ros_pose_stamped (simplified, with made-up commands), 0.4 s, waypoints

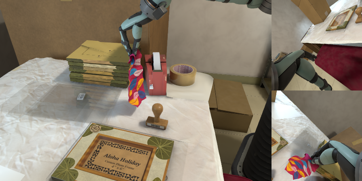R 566 -496 201, -1 0 -100, 24 -97 0, 0, tips 11 34 106, 19 42 105, 4 42 106. L 464 -60 126, 0 0 -100, -100 0 0, 81, tips 13 10 103, 18 -89 104, 3 -89 105. Camera 996 -151 418, -67 -52 -53, -61 80 -2
right_pose: {position: {x: 0.5659, y: -0.4962, z: 0.2005}, orientation: {x: -0.992, y: -0.123, z: 0.004, w: 0.001}}
right_gripper: {position: 0.0000}
right_thumb: {thumb_x: 0.0113, thumb_y: 0.0340, thumb_z: 0.1057}
right_index: {index_x: 0.0189, index_y: 0.0415, index_z: 0.1054}
right_middle: {middle_x: 0.0038, middle_y: 0.0423, middle_z: 0.1059}
left_pose: {position: {x: 0.4636, y: -0.0597, z: 0.1263}, orientation: {x: 0.707, y: -0.707, z: 0.000, w: 0.001}}
left_gripper: {position: 0.0806}
left_thumb: {thumb_x: 0.0128, thumb_y: 0.0103, thumb_z: 0.1033}
left_index: {index_x: 0.0178, index_y: -0.0890, index_z: 0.1043}
left_middle: {middle_x: 0.0034, middle_y: -0.0895, middle_z: 0.1053}

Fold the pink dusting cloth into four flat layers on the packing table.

right_pose: {position: {x: 0.5660, y: -0.4962, z: 0.2004}, orientation: {x: -0.992, y: -0.123, z: 0.004, w: 0.001}}
right_gripper: {position: 0.0005}
right_thumb: {thumb_x: 0.0140, thumb_y: 0.0493, thumb_z: 0.1007}
right_index: {index_x: 0.0170, index_y: 0.0315, index_z: 0.1013}
right_middle: {middle_x: 0.0041, middle_y: 0.0371, middle_z: 0.1034}
left_pose: {position: {x: 0.4636, y: -0.0596, z: 0.1263}, orientation: {x: 0.707, y: -0.707, z: 0.000, w: 0.002}}
